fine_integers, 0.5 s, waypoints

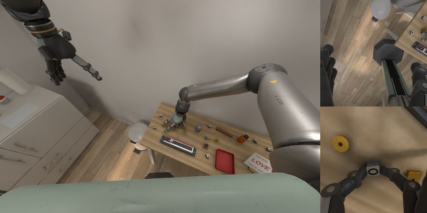R 494 -141 26, -1 3 -100, -24 97 3, 18, tips 0 -19 145, 23 97 134, 0 16 147, -23 100 131. L 489 301 464, 0 0 -100, 0 -100 0, 126, tips 0 76 145, 23 -74 147, 0 -74 147, -23 -74 147. Base. Camera 130 -3 725, 61 -3 -79, -4 -100 0
49398,-14084,2627,3808,-31156,-465,1770,0,-1935,14499,2303,9670,13427,0,1606,14682,-2303,10029,13127,48866,30054,46375,31406,-5,-30,12610,0,7572,14487,2303,-7406,14654,0,-7406,14654,-2303,-7406,14654,0,0,0

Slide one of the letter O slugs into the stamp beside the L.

48268,-13285,5368,5261,-30925,-588,271,0,-1249,14224,2303,8992,13949,0,466,14221,-2303,8973,13910,48873,30052,46375,31411,-4,-14,12610,0,7572,14487,2303,-7406,14654,0,-7406,14654,-2303,-7406,14654,6,11,3
